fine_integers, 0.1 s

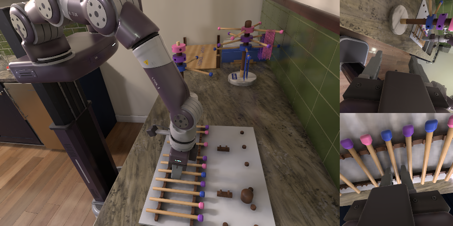R 454 -367 27, -19 1 -98, -6 -100 0, 23. L 257 265 203, 37 -67 -64, 12 -66 75, 66. Base. Camera 537 -739 508, -18 80 -57, 98 14 -11
45423,-36750,2746,-31193,1010,2973,2272,25749,26519,20344,22764,3359,3827,6600,0,0,0

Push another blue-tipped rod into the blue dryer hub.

45392,-36806,2768,-31193,1008,2957,0,25757,26520,20339,22764,3360,3821,6600,12,6,1
